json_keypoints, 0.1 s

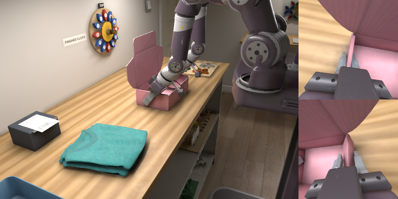R 481 -122 37, 59 17 -79, 8 -98 -15, 36. L 486 104 30, 58 4 -81, -1 -100 -5, 16. Base. Camera 46 940 492, 41 -80 -43, -89 -45 -3
{"right": {"points": [410.7, -143.0, 132.1, 479.0, -94.6, 41.7, 483.7, -149.8, 33.0]}, "left": {"points": [416.8, 99.9, 127.9, 486.1, 86.5, 29.2, 486.6, 122.3, 31.2]}, "base": [0.0, 0.0, 0.000]}

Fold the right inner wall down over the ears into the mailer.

{"right": {"points": [410.3, -135.0, 124.3, 479.7, -95.4, 30.9, 482.2, -148.2, 25.5]}, "left": {"points": [416.5, 98.8, 125.2, 486.5, 86.4, 27.0, 486.9, 121.0, 29.1]}, "base": [-0.1, 0.0, 0.000]}
